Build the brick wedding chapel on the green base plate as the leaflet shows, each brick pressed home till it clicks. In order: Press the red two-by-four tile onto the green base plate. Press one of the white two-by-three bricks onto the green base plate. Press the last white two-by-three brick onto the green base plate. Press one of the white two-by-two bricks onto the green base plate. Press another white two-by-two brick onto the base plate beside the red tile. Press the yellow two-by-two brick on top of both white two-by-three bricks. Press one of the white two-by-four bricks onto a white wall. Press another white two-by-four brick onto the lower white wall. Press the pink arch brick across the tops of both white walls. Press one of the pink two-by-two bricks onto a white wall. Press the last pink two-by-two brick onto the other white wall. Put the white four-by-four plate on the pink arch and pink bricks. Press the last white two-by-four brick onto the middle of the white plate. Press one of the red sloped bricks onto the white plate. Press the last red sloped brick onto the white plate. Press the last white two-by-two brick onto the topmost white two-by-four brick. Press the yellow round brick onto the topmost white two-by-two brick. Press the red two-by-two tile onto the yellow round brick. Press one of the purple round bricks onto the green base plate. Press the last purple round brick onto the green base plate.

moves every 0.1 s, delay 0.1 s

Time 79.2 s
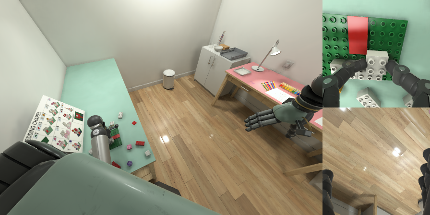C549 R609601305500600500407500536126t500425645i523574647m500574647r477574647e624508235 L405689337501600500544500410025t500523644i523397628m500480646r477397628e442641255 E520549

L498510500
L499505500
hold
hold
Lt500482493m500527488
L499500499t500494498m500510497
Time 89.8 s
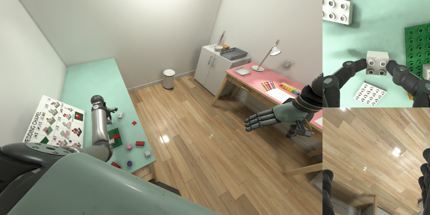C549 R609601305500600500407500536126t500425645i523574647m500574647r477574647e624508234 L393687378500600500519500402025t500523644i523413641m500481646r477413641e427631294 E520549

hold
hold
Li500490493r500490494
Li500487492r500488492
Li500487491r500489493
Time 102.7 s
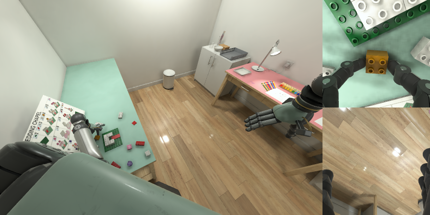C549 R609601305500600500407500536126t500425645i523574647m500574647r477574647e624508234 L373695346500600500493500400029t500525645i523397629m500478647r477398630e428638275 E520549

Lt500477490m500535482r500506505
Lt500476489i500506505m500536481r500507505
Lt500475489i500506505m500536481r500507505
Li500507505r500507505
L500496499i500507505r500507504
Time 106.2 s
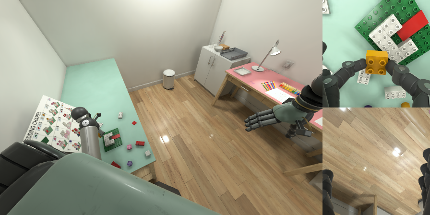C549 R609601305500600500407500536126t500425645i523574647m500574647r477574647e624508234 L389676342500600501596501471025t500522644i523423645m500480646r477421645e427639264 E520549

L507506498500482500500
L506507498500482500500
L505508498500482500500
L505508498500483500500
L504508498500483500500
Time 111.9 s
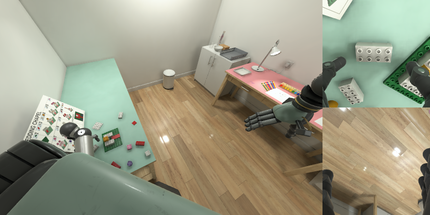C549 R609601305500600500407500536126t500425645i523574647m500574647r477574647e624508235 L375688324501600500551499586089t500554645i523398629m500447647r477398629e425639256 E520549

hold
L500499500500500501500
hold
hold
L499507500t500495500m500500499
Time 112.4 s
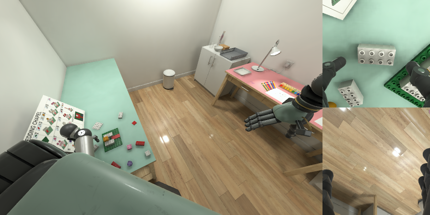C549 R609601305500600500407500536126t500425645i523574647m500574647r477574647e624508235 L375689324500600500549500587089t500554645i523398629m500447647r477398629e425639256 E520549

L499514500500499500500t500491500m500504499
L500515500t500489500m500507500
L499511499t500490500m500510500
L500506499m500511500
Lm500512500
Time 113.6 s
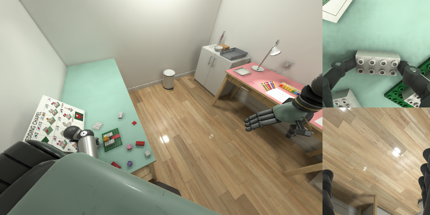C549 R609601305500600500407500536126t500425645i523574647m500574647r477574647e624508235 L375695324500600500549500587058t500540645i523401632m500465646r477401632e429640259 E520549

L499488499i500506505m500539486r500506505
L499482499t500473493i500507505r500507505
L500480499t500473494i500506504m500538487r500507504
L500486499
Lt500474494i500504502r500505503
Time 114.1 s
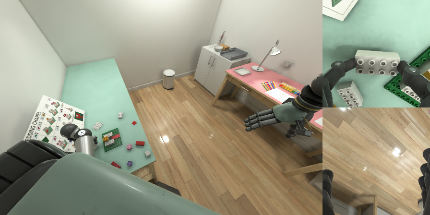C549 R609601305500600500407500536126t500425645i523574647m500574647r477574647e624508235 L375688324500600500549500587057t500539645i523410639m500465646r477411640e424639256 E520549

Li500504503m500537487r500507504
Li500505503r500507504
L500498500500501500500
L505491502500505500500i500499499
L511482504500510500500i500500499
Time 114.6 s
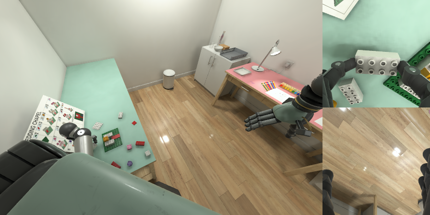C549 R609601305500600500407500536126t500425645i523574647m500574647r477574647e624508235 L375687324500600500549500587057t500539645i523416643m500465646r477419644e423639255 E520549

L518476506500515500500
L523475509500517500500i500503501r500501500
L528479512500518500500i500505502
L531487512500519499500
L533499513500519499500i500504502r500502501
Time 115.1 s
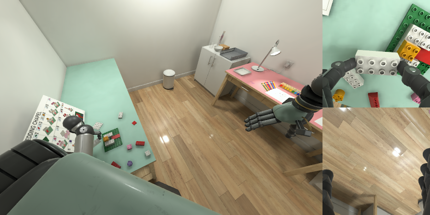C549 R609601305500600500407500536126t500425645i523574647m500574647r477574647e624508235 L386676329499600500571501571057t500539645i523418643m500465646r477421645e419637252 E520549

L531509513501517500500
L525513510501515500500
L517513506500512499500
L509508503500507499500
hold
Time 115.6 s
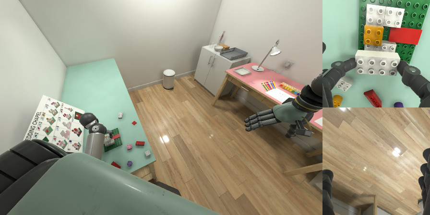C549 R609601305500600500407500536126t500425645i523574647m500574647r477574647e623508235 L401680334500600500589501546057t500539645i523422645m500465646r477423645e424639253 E520549

L499500499
L499500499t500473493m500539486
hold
hold
L500501499
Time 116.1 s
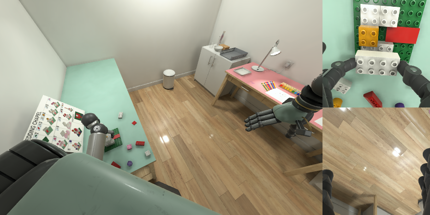C549 R609601305500600500407500536126t500425645i523574647m500574647r477574647e624508235 L401681335500600500590500544057t500539645i523422645m500465646r477423646e425639253 E520549

L500505498500499501500
L499512498
L499517499
L499514500
L499510500
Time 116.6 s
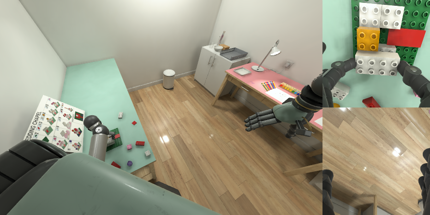C549 R609601305500600500407500536126t500425645i523574647m500574647r477574647e624508235 L401686335499600500589501545057t500539645i523422645m500465646r477423646e427640253 E520549

hold
hold
hold
L500504499
L501507499500500499500
L502510499
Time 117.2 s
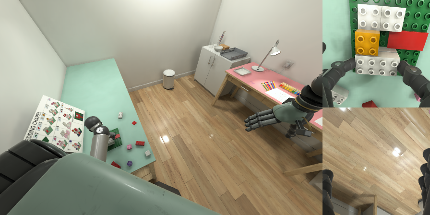C549 R609601305500600500407500536126t500425645i523574647m500574647r477574647e624508235 L401688335499600500589501545057t500539645i523422645m500465646r477423646e429640253 E520549

L502513499
L502515498499500499500
L502516498
hold
hold
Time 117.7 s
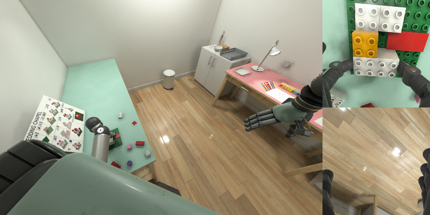C549 R609602306500600501407500536126t500425645i523574647m500574647r477574647e623508236 L401690336499600500589500545057t500537644i523422645m500463645r477423646e431640255 E520549

L501506498
L500501498
L499499498500500500500
L498498499
L498498499
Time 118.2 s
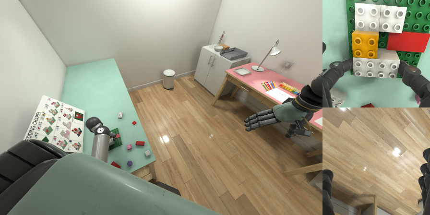C549 R609601305500600500407500536126t500425645i523574647m500574647r477574647e624508235 L402690335499600500589501545057t500538644i523422645m500463646r477423646e430640254 E520549

L499498499
hold
hold
Lt500480496m500532492
L499498500t500493499m500511499
Lt500501500m500500501
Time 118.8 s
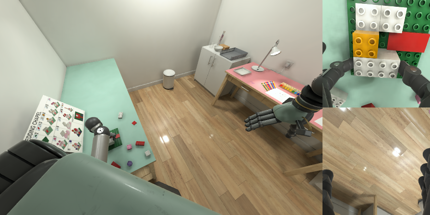C549 R609601305500600500407500536126t500425645i523574647m500574647r477574647e624508234 L401690335499600500589501545057t500538644i523422645m500463646r477423646e430640253 E520549

L500497499m500499500
Lt500501500
L500497499m500500499
L499495499t500503500m500498499
L499490499t500507500i500492496m500493500r500492496
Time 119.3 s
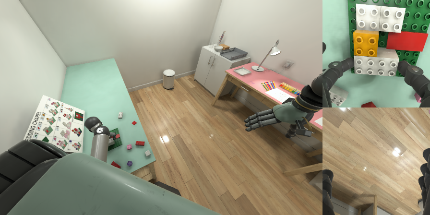C549 R609601305500600500407500536126t500425645i523574647m500574647r477574647e624508235 L401689335499600500589501545062t500540644i523422645m500461646r477423646e430640253 E520549

L500481499t500512501i500476485m500504500r500475484
L500474499t500506501i500481488m500506500r500480488
L499482499t500510500i500484488m500497500r500484488
Lt500503500
Lt500498500
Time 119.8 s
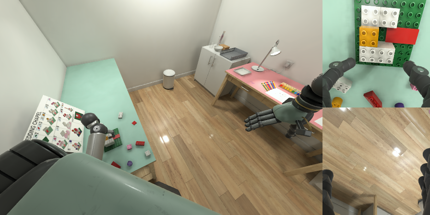C549 R609601305500600500407500536126t500425645i523574647m500574647r477574647e624508235 L401680335499600500589501545074t500552645i523400632m500460646r477401632e424639253 E520549

Lt500499500i500499499m500504500
Lt500498499i500499499m500499500 B501499499
L500499499t500496499 B507495490
B519487473
Lt500497500 B531477456
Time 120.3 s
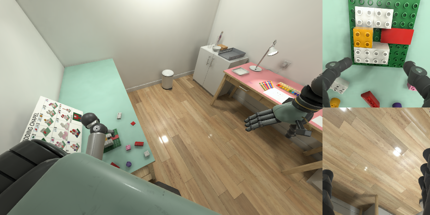C549 R610601305501600501407500536126t500425645i523574647m500574647r477574647e624508236 L402680335500600500589500545075t500549645i523397629m500456646r477401633e425639252 E520549

B538471445
B541468440
B539470444
B532476455
B519486472
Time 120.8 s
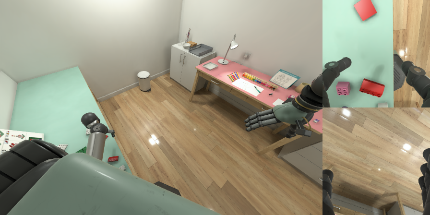C549 R609602305499600500407499536126t500425645i523574647m500574647r477574647e619508234 L400679334499600500589501545074t500547645i523397629m500455646r477401633e419639249 E520549

B507495488
hold
hold
hold
hold
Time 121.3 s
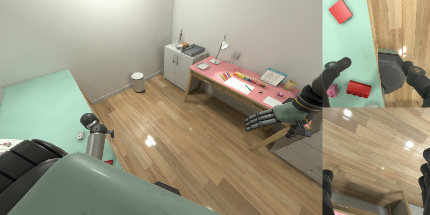C549 R609600305500600501407500536126t500425645i523574647m500574647r477574647e625508235 L402680335500600500589500545074t500547645i523397629m500455646r477401633e426639253 E520549

hold
hold
hold
hold
hold
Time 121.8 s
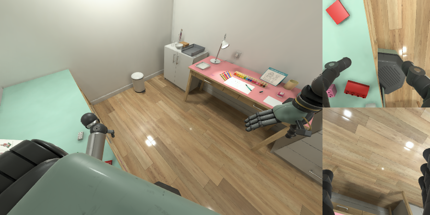C549 R609601305500600500407500536126t500425645i523574647m500574647r477574647e623508234 L401680335499600500589501545074t500547645i523397629m500455646r477401633e424639253 E520549

L493501501500505500500t500502500m500497500
L487501503500511500500t500506500m500493500
L481501504500515500500t500507500m500492500
L477501504500517500500t500506500
L476500504500518500500
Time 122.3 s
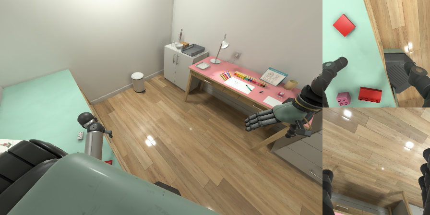C549 R609601305500600500407500536126t500425645i523574647m500574647r477574647e623508235 L395680336499600500596501528085t500552645i523397629m500449646r477401633e425639256 E520549

L476500504500518500500
L476500504500518500500
L476499505501518500500
L476499505501518500500
L476499504500518500500
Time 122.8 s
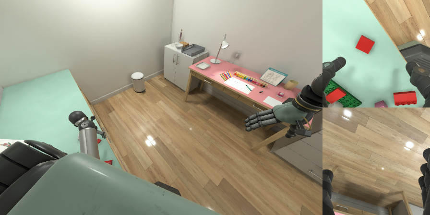C549 R609601305500600500407500536126t500425645i523574647m500574647r477574647e624508234 L382681340500600501600500494089t500554645i523397629m500447646r477401633e426639264 E520549

L476499504500518500500
L476499504500518500500
L475499504500518501500
L476499504500518501500
L476500504500518500500
